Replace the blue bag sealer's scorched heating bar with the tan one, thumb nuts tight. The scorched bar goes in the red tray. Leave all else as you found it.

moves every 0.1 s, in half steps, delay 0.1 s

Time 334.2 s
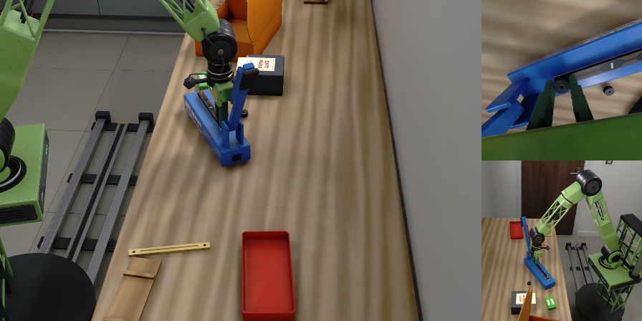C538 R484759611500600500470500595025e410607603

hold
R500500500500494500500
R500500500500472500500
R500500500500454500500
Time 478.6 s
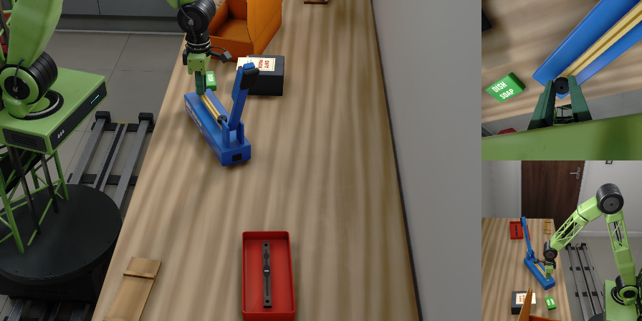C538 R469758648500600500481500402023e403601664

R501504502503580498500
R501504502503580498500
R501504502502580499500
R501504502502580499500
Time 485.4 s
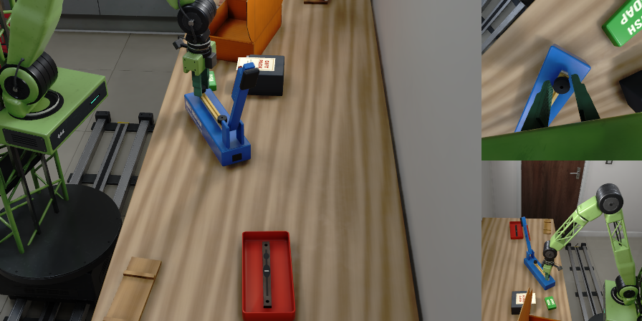C538 R469758648500600500541500591035e403601664

hold
hold
hold
hold
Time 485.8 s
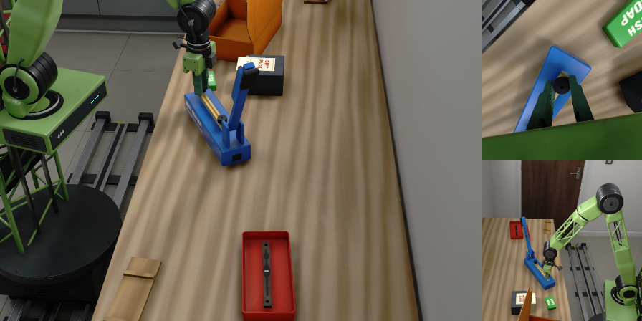C538 R469758648500600500541500591026e403601664

hold
hold
R500500500500522500500
R500500500500554500500
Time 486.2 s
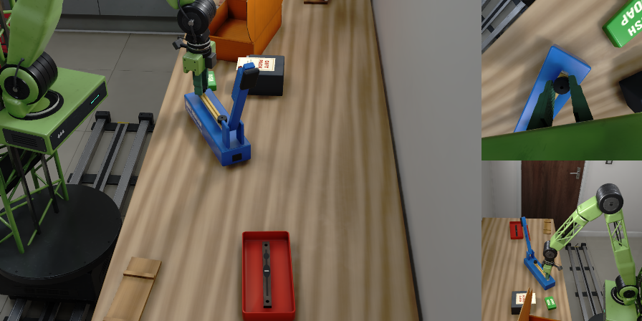C538 R469758648500600500541500591025e403601664

R500500500500574500500
R500500500500578500500
R500500500500578500500
R500500500500580500500
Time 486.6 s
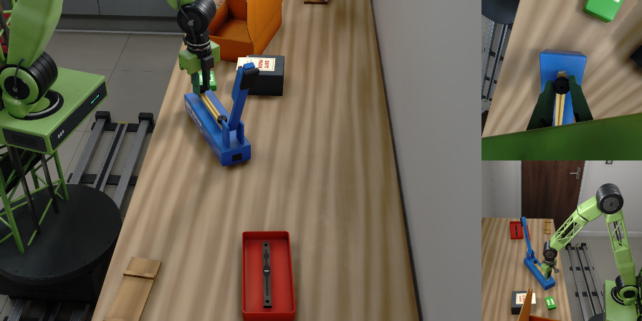C538 R469758648500600500579500561025e403601664

R500500500500582500500
R500500500500582500500
R500500500501582502500
R500500500501584502500
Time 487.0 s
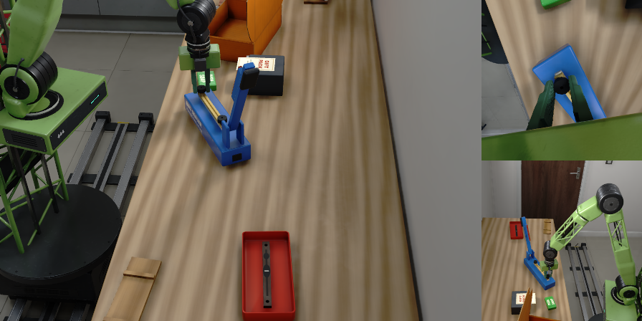C538 R469758648500600500600500504025e403601664

R500500500500584500500
R500500500501582502500
R500500500501582502500
R500500500501582502500
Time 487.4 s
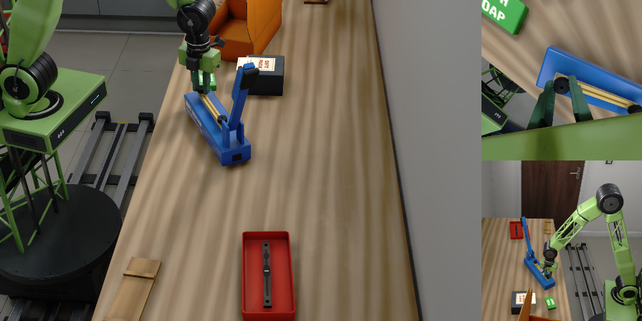C538 R469758648500600500583500444025e403601664

R500500500501582502500
R500500500501582502500
R500500500501582502500
R500500500501580502500
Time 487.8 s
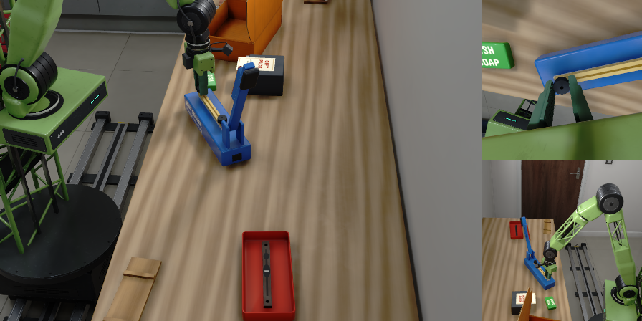C538 R469758648500600500535500406025e403601664

R500500500503580500500
R500500500503580500500
R500500500503578500500
R501500502503578500500
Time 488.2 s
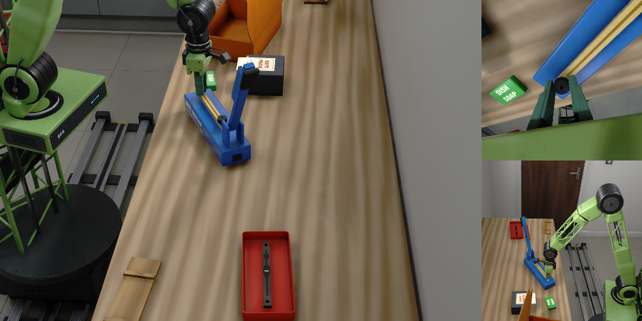C538 R469758648500600500474500403025e403601664

R501500502503580500500
R500500500503580500500
R500500500503578500500
R500500500503578500500
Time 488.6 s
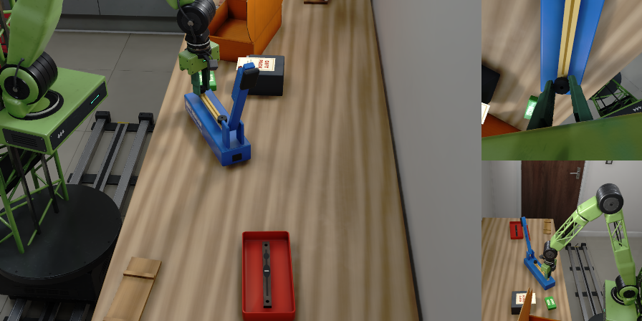C538 R469759648500600500424500435025e403601664

R501500502503580500500
R501500502502580499500
R500500500502578499500
R500500500502578499500
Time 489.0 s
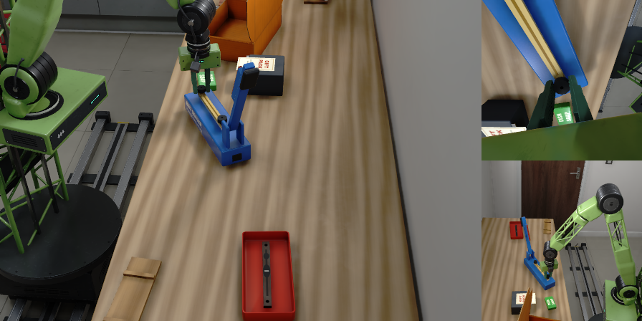C538 R469759648500600500401500489025e403601664

R500500500502578499500
R500500500502580499500
R500500500502580499500
R500500500502578499500
